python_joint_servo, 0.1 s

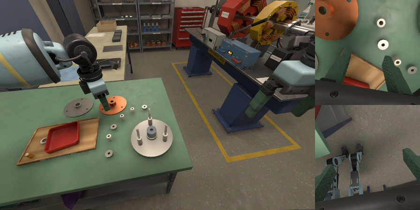R joints 130 64 -74 122 -68 111 -117, 376 -300 232, -1 0 -100, 0 -100 0, 110. L joints 127 38 -97 94 -81 89 -2, 537 200 119, 0 0 -100, -84 -55 0, 51. Torso joints 419. Base. Camera 189 -2 449, 71 -2 -70, -3 -100 0
right.servo_j([2.265, 1.125, -1.292, 2.134, -1.184, 1.931, -2.045])
right.gripper.move(0.110)
left.servo_j([2.217, 0.668, -1.693, 1.633, -1.413, 1.559, -0.038])
left.gripper.move(0.051)
torso.move(0.419)
base.move(0.000, 0.000, 0.000)

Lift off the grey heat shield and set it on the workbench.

left.servo_j([2.236, 0.593, -1.666, 1.689, -1.383, 1.576, 0.109])
